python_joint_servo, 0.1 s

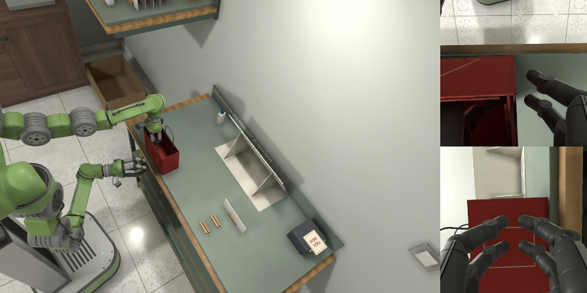R joints -46 -16 12 98 -61 -91 -67, 496 -116 885, 87 -50 -2, -1 1 -100, 10, tips 19 -13 147, 18 13 147, -18 14 147, -18 -13 147. L joints -21 50 23 29 54 -139 -29, 619 -12 893, -12 3 -99, 24 97 0, 30, tips 19 23 146, 18 -23 147, -18 -23 147, -18 22 147. Torso joints 652. Base. Camera 130 -752 2108, 49 32 -81, 71 -69 15
right.servo_j([-0.811, -0.276, 0.207, 1.705, -1.069, -1.591, -1.161])
right.gripper.move(0.010)
right.move_thumb(0.019, -0.013, 0.147)
right.move_index(0.018, 0.013, 0.147)
right.move_middle(-0.018, 0.014, 0.147)
right.move_ring(-0.018, -0.013, 0.147)
left.servo_j([-0.365, 0.871, 0.406, 0.502, 0.950, -2.432, -0.515])
left.gripper.move(0.030)
left.move_thumb(0.019, 0.023, 0.146)
left.move_index(0.018, -0.023, 0.147)
left.move_middle(-0.018, -0.023, 0.147)
left.move_ring(-0.018, 0.022, 0.147)
torso.move(0.652)
base.move(0.000, 0.000, 0.000)

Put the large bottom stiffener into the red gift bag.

right.servo_j([-0.812, -0.277, 0.206, 1.705, -1.069, -1.592, -1.160])
right.move_middle(-0.018, 0.013, 0.147)
right.move_ring(-0.018, -0.013, 0.146)
left.servo_j([-0.364, 0.843, 0.482, 0.498, 0.983, -2.476, -0.474])
left.move_ring(-0.018, 0.023, 0.147)
